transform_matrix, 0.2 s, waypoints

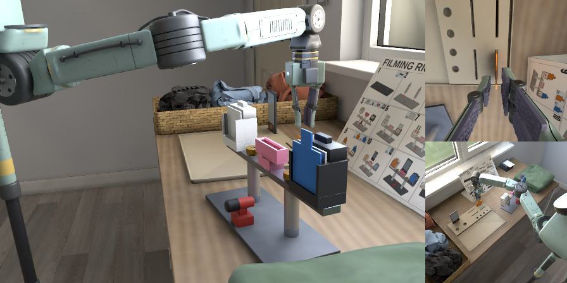R 875 3 122, 0 0 -100, 100 -4 0, 16. Base. Camera 464 -927 376, 17 94 -29, 98 -19 -5
matrix: 0.036 0.999 -0.004 0.875 0.999 -0.036 0.001 0.003 0.000 -0.004 -1.000 0.122; gripper: 0.016
base: 0.000 0.000 0.000

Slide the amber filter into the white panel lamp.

matrix: 0.034 0.999 0.003 0.875 0.999 -0.034 0.003 0.003 0.003 0.002 -1.000 0.111
base: 0.000 0.000 0.001
